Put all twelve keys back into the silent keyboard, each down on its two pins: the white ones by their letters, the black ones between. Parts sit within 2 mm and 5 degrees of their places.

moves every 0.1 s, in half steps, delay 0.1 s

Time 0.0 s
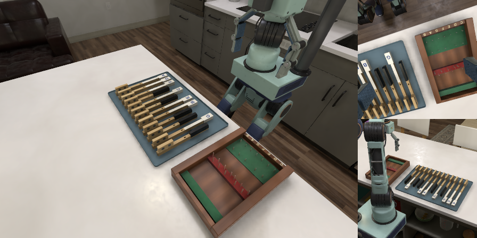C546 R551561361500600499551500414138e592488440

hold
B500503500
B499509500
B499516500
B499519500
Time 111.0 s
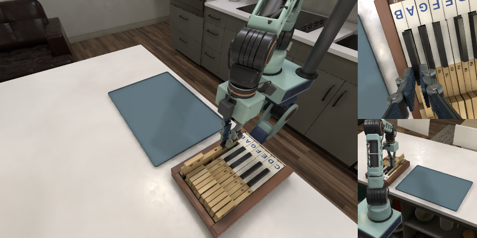C546 R537610338501600499555499416010e582501403

R500516500
R500524500
R500528500
R500524500
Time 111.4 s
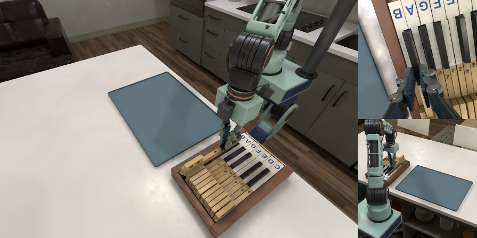C546 R537614338500600498555498416010e581501402

R500522500
R500522500
R500520500
R500516500
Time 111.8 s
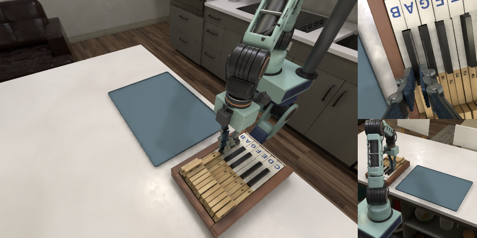C546 R537619338500600498555498416010e580503400

R500512500
R500508500
R500504500
hold
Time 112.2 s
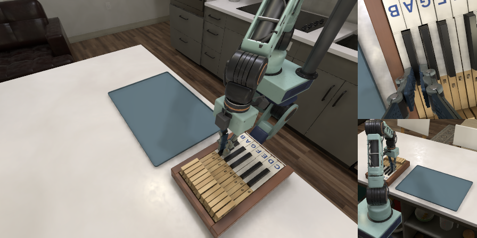C546 R537622338500600498555498416010e579504399

hold
R500500500500500500510
R500500500500500500505
hold
hold
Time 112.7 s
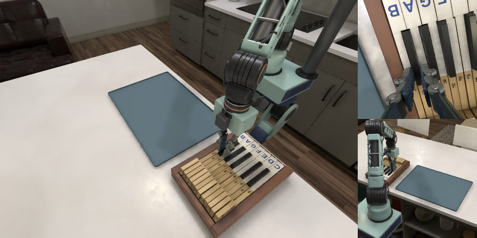C546 R537622338500600498555498416015e579504399

R499492502
R499478502
R499468502
R499466502
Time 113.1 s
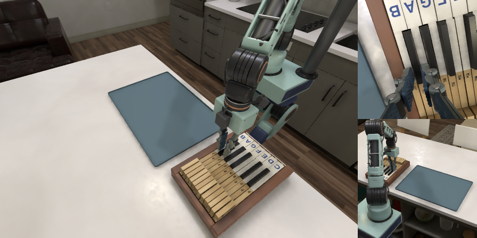C546 R537620338500600498555498416015e580503400

R500474500
R500488500
hold
hold
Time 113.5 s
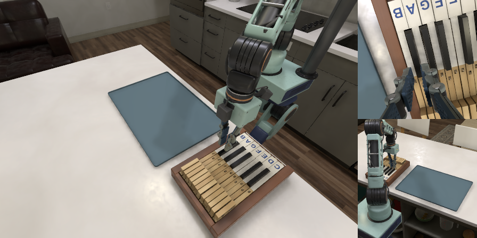C546 R537615339500600498555498416015e581501402

R503478499500500500540
R510456498500500500540
R529440496500500500540
R549436495502500501540
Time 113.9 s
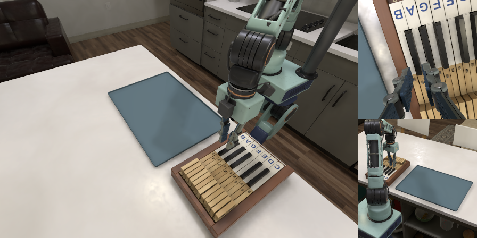C546 R538610338500600498555498416024e582500404

R562444493502500501540
R563458493503500499540
R555470493501500498540
R545478495500500500540
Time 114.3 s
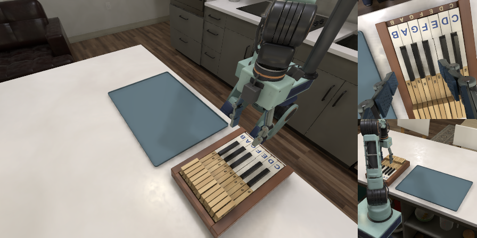C546 R550598337500600499555499416079e589496410

R530486497501500498540
R517492497501500498531
R507496499
hold
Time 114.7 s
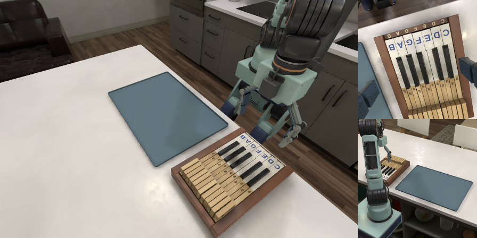C546 R557595336500600499555499416135e591495412

hold
hold
hold
hold
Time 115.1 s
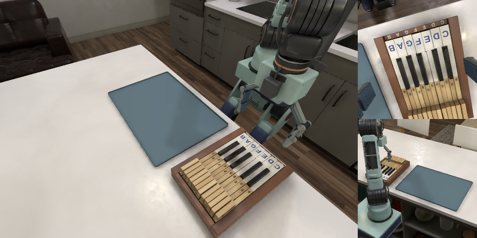C546 R558595336501600499555499416138e591494412

hold
hold
hold
hold
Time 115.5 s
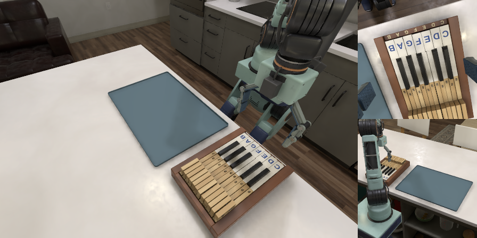C546 R558595336501600499555499416138e591494412

hold
hold
hold
hold
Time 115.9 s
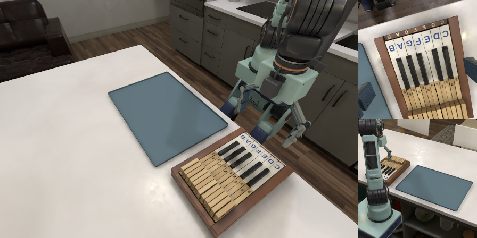C546 R558595336501600499555499416138e591494412

done
